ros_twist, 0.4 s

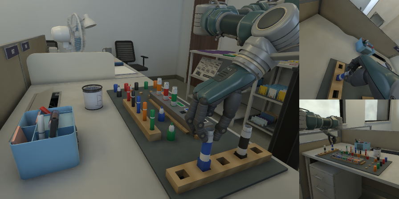R 602 164 112, 0 1 -100, 96 -29 0, 10, tips 17 37 126, 22 62 124, 3 61 123, -10 40 66, -22 39 59. Base. Camera 840 393 304, -38 -85 -36, -92 40 3

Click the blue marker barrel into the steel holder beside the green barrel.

twist: {linear: {x: -0.065, y: -0.148, z: 0.049}, angular: {x: -0.01, y: 0.02, z: 0.00}}
gripper: {position: 0.000}
thumb: {thumb_x: 0.000, thumb_y: 0.000, thumb_z: 0.000}
index: {index_x: 0.000, index_y: 0.000, index_z: 0.000}
middle: {middle_x: 0.000, middle_y: 0.000, middle_z: 0.000}
ring: {ring_x: 0.000, ring_y: 0.000, ring_z: 0.000}
little: {little_x: 0.000, little_y: 0.000, little_z: 0.000}
cmd_vel: {linear: {x: 0.000, y: 0.000}, angular: {z: 0.000}}
